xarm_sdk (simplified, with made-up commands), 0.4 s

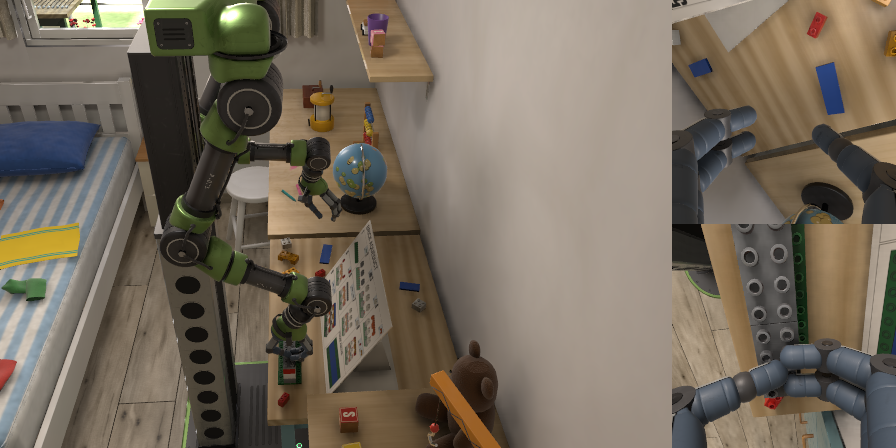R 134 -224 68, 1 0 -100, 100 -3 1, 0, tips 0 -6 124, 12 6 125, -12 6 125. L 263 238 195, 37 -10 -93, -73 58 -35, 45, tips 0 32 146, 12 -30 146, -12 -30 146. Base. Camera 138 -1263 1305, 8 79 -61, 100 -9 2
right.set_servo_cartesian([134.2, -223.5, 67.5, 179.4, 0.0, 88.3])
right.set_gripper_position(0)
right.move_thumb(0.0, -6.1, 123.8)
right.move_index(11.5, 6.4, 124.5)
right.move_middle(-11.5, 6.3, 124.5)
left.set_servo_cartesian([263.1, 238.1, 194.5, -159.1, 7.8, -125.2])
left.set_gripper_position(301)
left.move_thumb(0.0, 31.6, 146.0)
left.move_index(11.5, -30.0, 146.2)
left.move_middle(-11.5, -30.2, 146.3)
base.move(0.0, 0.0, 0.0)

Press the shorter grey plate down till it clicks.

right.set_servo_cartesian([130.8, -223.3, 80.7, 180.1, -0.1, 88.1])
right.set_gripper_position(1)
right.move_thumb(0.0, -7.5, 126.6)
right.move_index(11.5, 6.2, 128.3)
right.move_middle(-11.5, 6.2, 128.3)
left.set_servo_cartesian([263.6, 237.8, 195.2, -159.1, 7.9, -125.3])
left.set_gripper_position(299)
left.move_thumb(0.0, 31.2, 145.3)
left.move_index(11.5, -29.4, 145.5)
left.move_middle(-11.5, -30.0, 145.6)
base.move(0.1, 0.0, 0.0)
